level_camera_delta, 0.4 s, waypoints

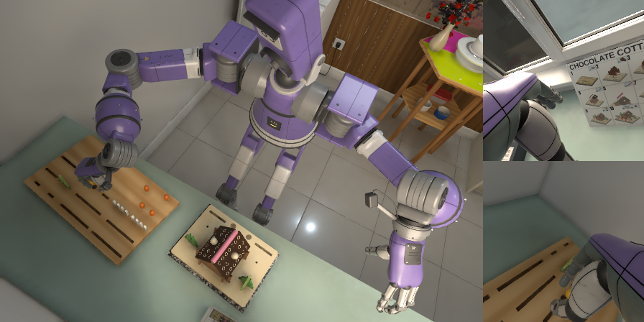R -317 907 478, -1 100 -5, -97 1 26, 10, tips 15 29 124, 15 65 125, 6 43 74, -10 40 66. L 385 661 177, 0 100 0, -3 0 100, 96, tips 15 12 123, 21 -106 124, 4 -106 125, -13 -107 122. Base. Camera 1057, 12 82 56, 99 -14 0

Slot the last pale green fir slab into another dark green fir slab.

R364531568506540498500t500501500i500499500m500500500r499500499 L500500500
